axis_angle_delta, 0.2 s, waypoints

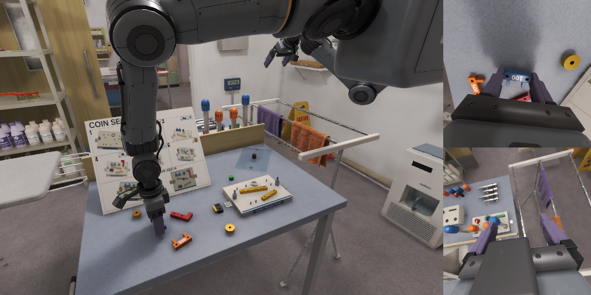R 608 -71 419, 70 0 -72, 0 -100 0, 94. L 202 614 26, 0 0 -100, 100 8 0, 54. Base. Camera -359 627 547, 83 -35 -45, -39 -92 -2

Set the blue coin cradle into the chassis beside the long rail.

right position: 0.0 0.0 0.0
left position: 0.1 -0.6 3.0; rotation: 0.00 0.00 1.00 1.5; gripper: 4.4
base: 0.0 0.0 0.0
